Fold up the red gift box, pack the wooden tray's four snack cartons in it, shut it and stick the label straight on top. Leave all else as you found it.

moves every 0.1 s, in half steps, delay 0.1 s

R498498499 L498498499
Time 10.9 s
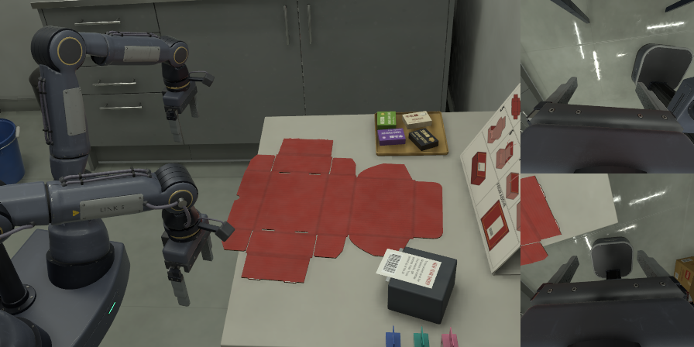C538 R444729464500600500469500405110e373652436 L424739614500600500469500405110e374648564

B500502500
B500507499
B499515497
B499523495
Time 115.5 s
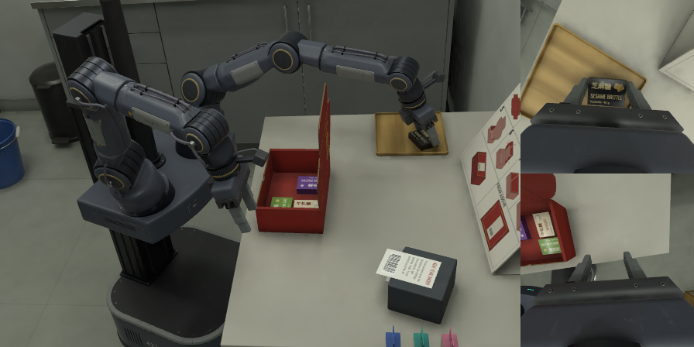C538 R470727503525597495481500402060e392664551 L588760610534593512533500405071e498701639

hold
L497498501500500500497
hold
L499496502
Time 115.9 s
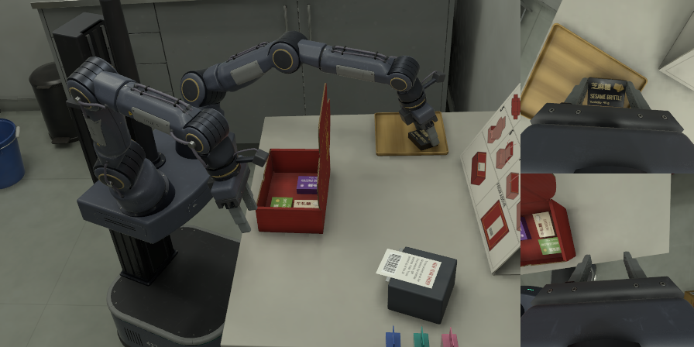C538 R470727503525597495481500402060e392664551 L587760610534593512533500405069e498701639

L499478502
L499458502
L497446501
L496454502
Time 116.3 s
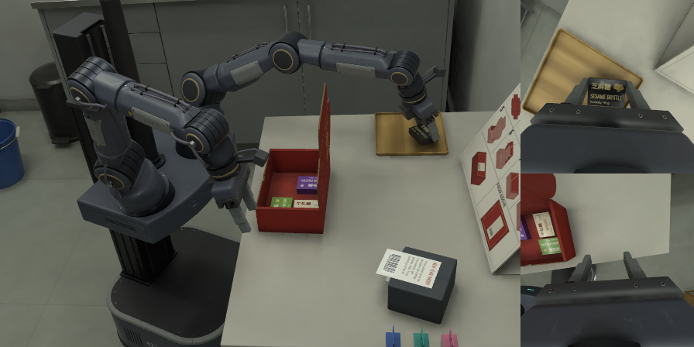C538 R470727503525597495481500402060e392664551 L588754610534593512533500405069e498701639

L497472501
L499490502
L499498502
hold
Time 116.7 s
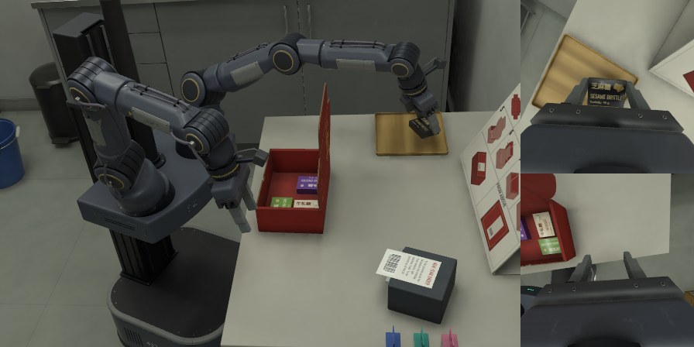C538 R470727502525597495481500402060e392664551 L588750610534593512533500405069e498702639

hold
hold
hold
L496500502
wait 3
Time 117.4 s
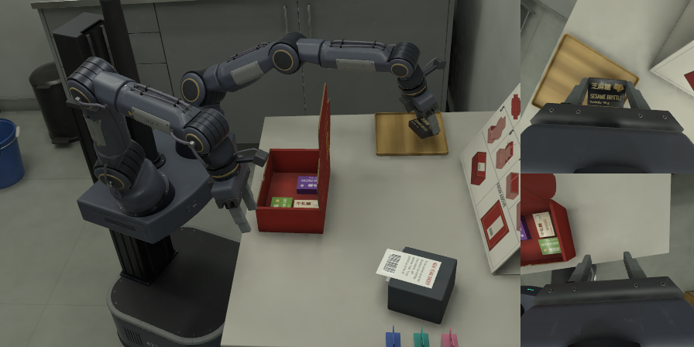C538 R470727503525597495481500402060e392664551 L587750610534593512533500405069e498701639

L487470502
L475444503
L461436507498502499500
L449452511
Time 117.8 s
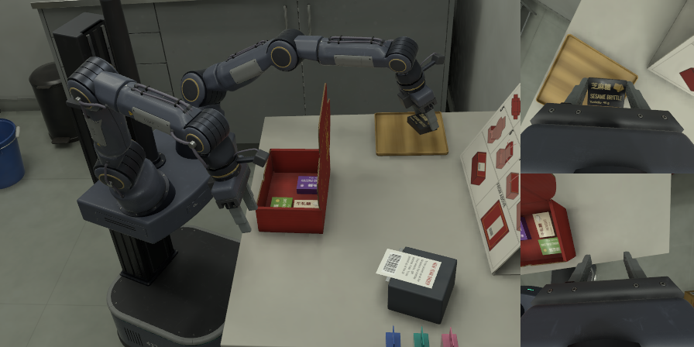C538 R470727503525597495481500402060e392664551 L585745610534593512533500405069e496698640

L430468516500506500500
L410478518500508500500
L392488521500510500500
L382494525500512500500
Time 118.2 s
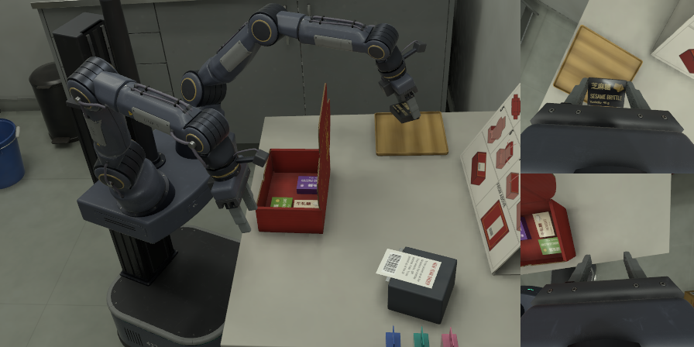C538 R470727503525597495481500402060e392664551 L572737613535593510529499404069e484680647

L380500526501512503500
L380500526501512503500
L381500524502514501500
L379498523502516501500
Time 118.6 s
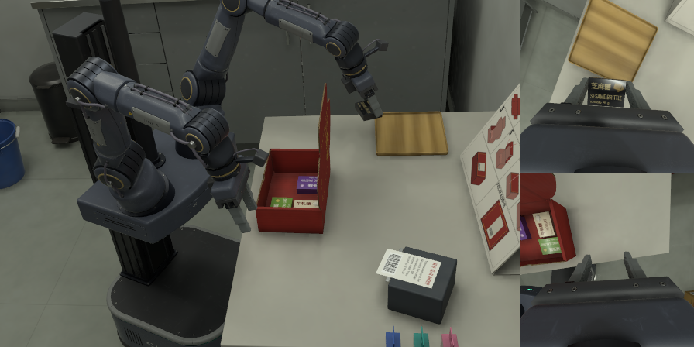C538 R470727503525597495481500402060e392664551 L549737617536593507521499402069e467665660

L380500517501516503500
L381500512501516503500
L385500505502514501500
L390498497500512500500
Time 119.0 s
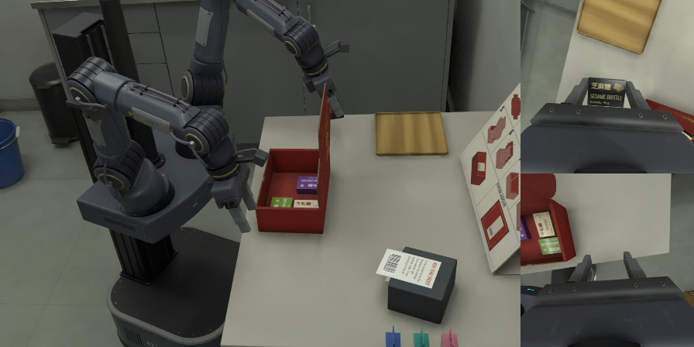C538 R470727503525597495481500402060e392664551 L524737621536593503510499400069e454660676

L407498479499510502500
L427500463501510503500
L443500440502510501500
L451500419502510501500
